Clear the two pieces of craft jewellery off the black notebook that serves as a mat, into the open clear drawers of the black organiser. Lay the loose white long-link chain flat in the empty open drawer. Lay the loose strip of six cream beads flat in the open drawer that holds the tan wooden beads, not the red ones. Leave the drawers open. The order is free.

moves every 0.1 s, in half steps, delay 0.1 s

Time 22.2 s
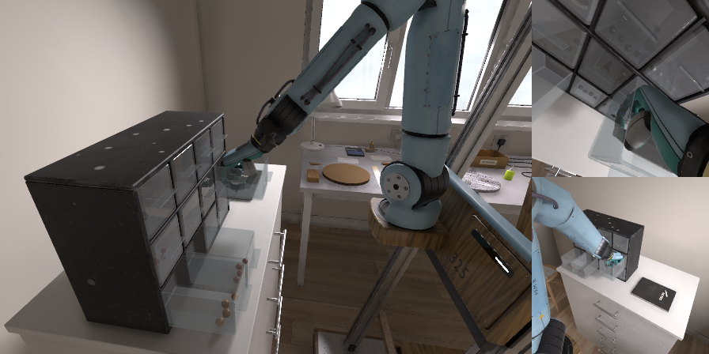C527 R479584404495600501401495516000t518538606i520551608m506543569r490541562l479540556e579468405

R498512500
R500514500
R500514498
R500510498
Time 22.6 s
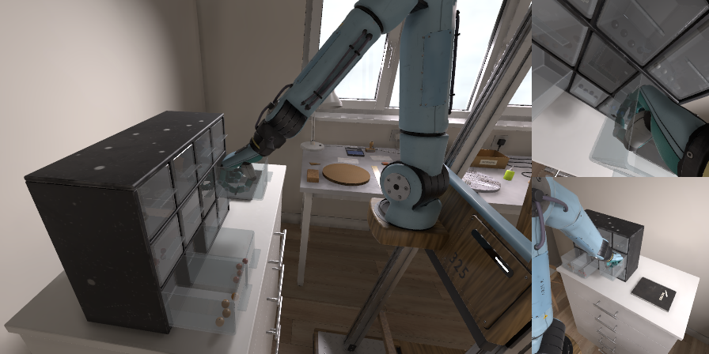C527 R479587404495600501401495516000t518538606i520551608m506543569r490541562l479540556e576469409

R502498500
hold
hold
hold
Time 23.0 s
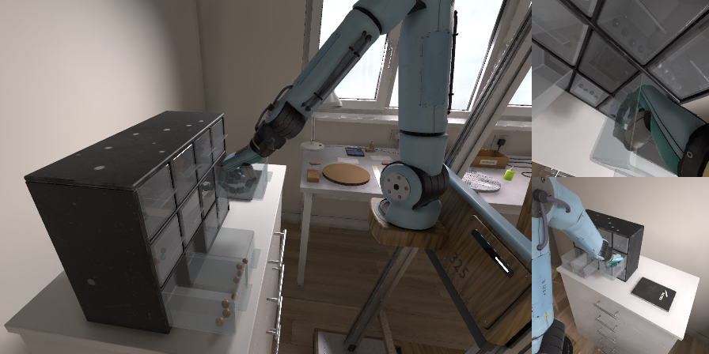C527 R479587404495600501401495516000t518538606i520552608m506543569r490541562l479540556e576469408

hold
hold
R500498498t501502499
Rt500501499i500499499
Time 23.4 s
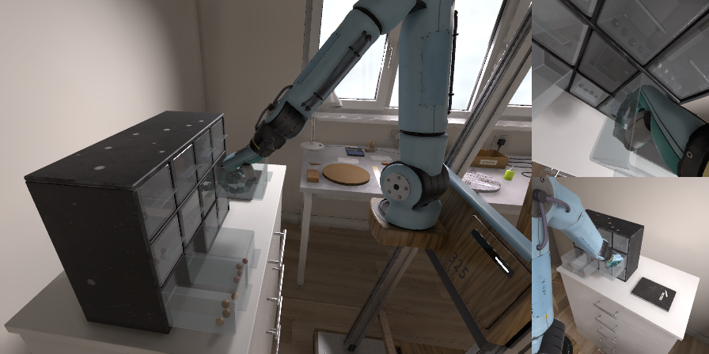C527 R479586404495600501401495516000t518538606i520552608m506543569r490541562l479540556e576469408

R502496498t500499500i500501500
R506486497
R508474497t500499500
R512468496t500496500i499506500m500500502r500500502l500500502
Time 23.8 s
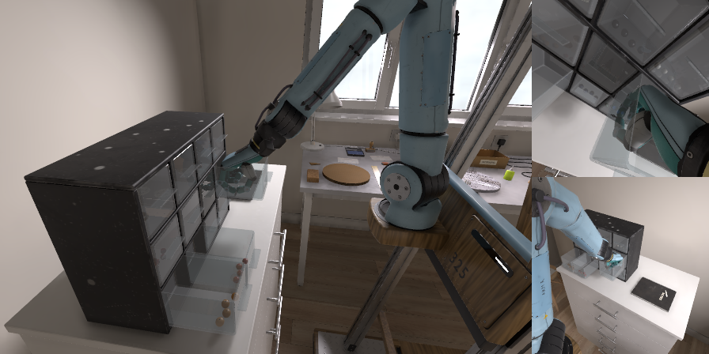C527 R479585404495600501401495516000t518537606i520552608m506543569r490541562l479540556e578468406

R510468499t500496500i499507500m500500504r500499503
R510470499t500498500m500500504r500499503
R508472499i499502500m500500503r500500502l500500502e527498460
R508470499500500500500t500501500
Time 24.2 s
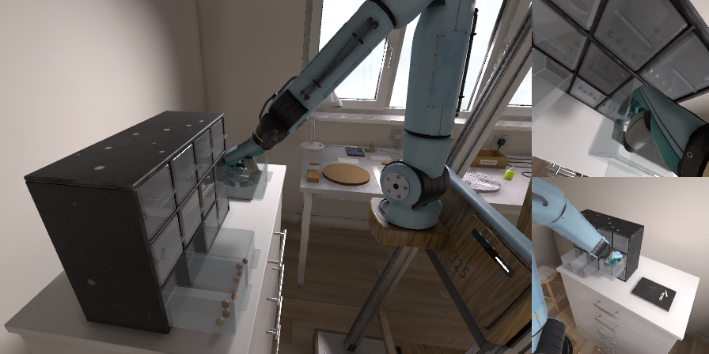C527 R481581404495600501401495516003t518534606i519559608m506543573r490540565l479540558e582467399

R510466499r500500501l500499501
R514448498
R518438498l500499501
R522432497
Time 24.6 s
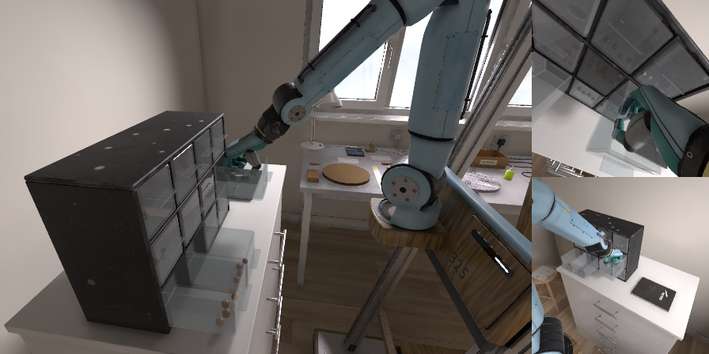C527 R482575404495600501401495516002t518534606i518559608m506543574r490540566l478539559e588468394

R524430497
R524428497e567502473
R524426497t500499500i500501500
R528430515500504500500t500496500i500504499
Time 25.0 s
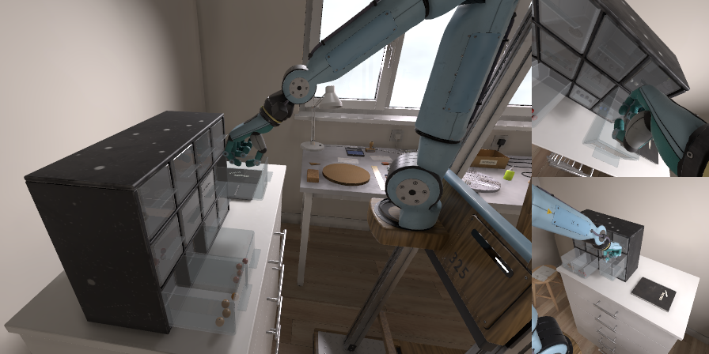C527 R486564403495600501401495516002t518534606i518559608m506543574r490540566l478539560e599468390

R533436540500512500500
R534456578500524498500
R532480611500534498500
R519508635499540496500
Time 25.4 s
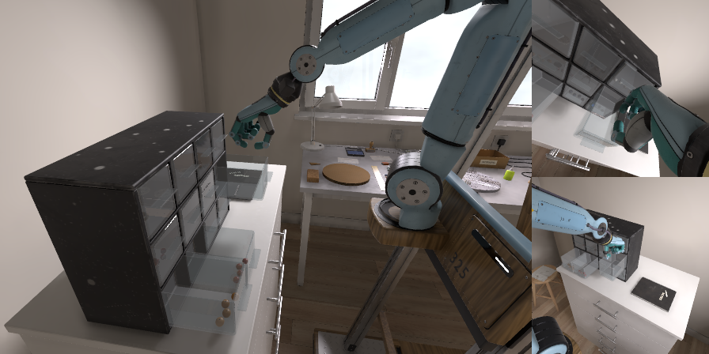C527 R490556413495600501404495526008t518531606i518563607m506543574r490540566l478539560e606469387

R508528642500544498500
R496544644500546498500
R488556639500546498500
R484562627500542498500
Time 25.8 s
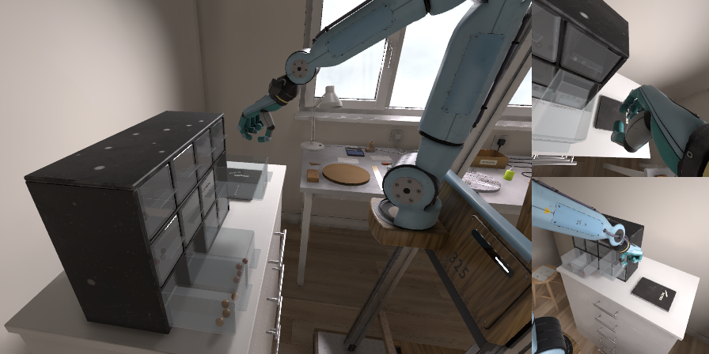C527 R491562435497600501413497549008t518531606i518563607m506543574r490540566l478539560e596468390

R483564617500540498500
R482564609500538500500
R479564605500538500500
R475564604500540500500
